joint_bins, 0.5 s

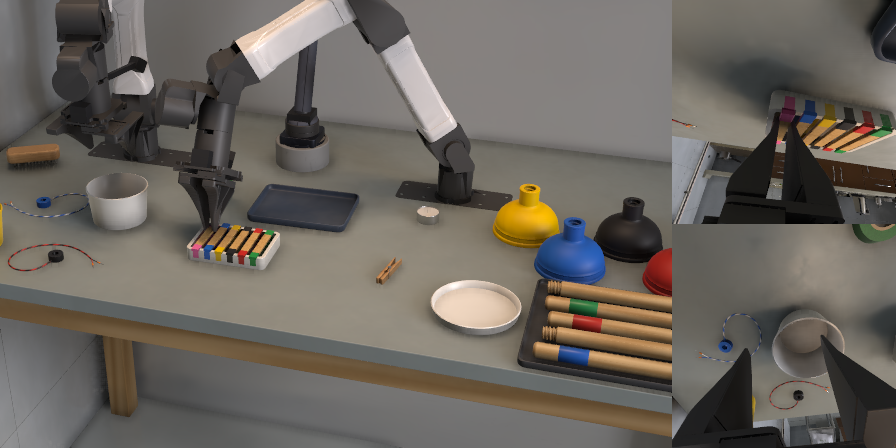R joints 11 -1 108 76 90 12, 267 -250 115, -5 -1 -100, 1 100 -1, 75. L joints 57 29 89 45 115 54, 335 -47 31, 50 1 -87, -2 100 0, 11. Camera 1811 597 890, -85 -25 -47, -28 96 0

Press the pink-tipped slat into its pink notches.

128 128 128 128 128 128 255 129 127 129 127 129 129 27
